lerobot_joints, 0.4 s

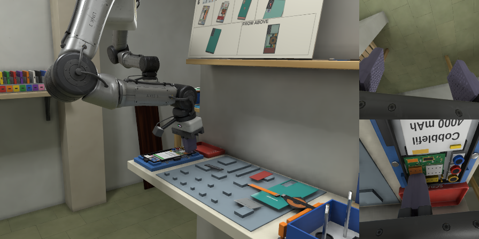R joints -21 31 -22 116 19 -70 -4, 263 -237 34, 20 14 -97, -57 82 0, 0. L joints -19 52 -45 138 17 -86 62, 140 235 114, 0 0 -100, 0 100 0, 94. Torso joints 526. Base. Camera 122 -1128 314, 11 97 -21, 99 -11 1
{"right_j1.pos": -21.3, "right_j2.pos": 30.8, "right_j3.pos": -21.6, "right_j4.pos": 116.3, "right_j5.pos": 19.0, "right_j6.pos": -70.0, "right_j7.pos": -4.0, "right_grip.pos": 0, "left_j1.pos": -19.1, "left_j2.pos": 51.8, "left_j3.pos": -45.3, "left_j4.pos": 138.3, "left_j5.pos": 16.9, "left_j6.pos": -86.1, "left_j7.pos": 61.8, "left_grip.pos": 100, "t1.pos": 526.3, "forward.pos": 0.0, "left.pos": 0.0, "turn_left.pos": 0.0}

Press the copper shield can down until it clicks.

{"right_j1.pos": -21.0, "right_j2.pos": 31.9, "right_j3.pos": -22.2, "right_j4.pos": 117.0, "right_j5.pos": 20.1, "right_j6.pos": -70.2, "right_j7.pos": -5.6, "right_grip.pos": 1, "left_j1.pos": -19.1, "left_j2.pos": 51.8, "left_j3.pos": -45.3, "left_j4.pos": 138.4, "left_j5.pos": 16.9, "left_j6.pos": -86.1, "left_j7.pos": 61.8, "left_grip.pos": 100, "t1.pos": 526.2, "forward.pos": 0.2, "left.pos": 0.1, "turn_left.pos": 0.0}
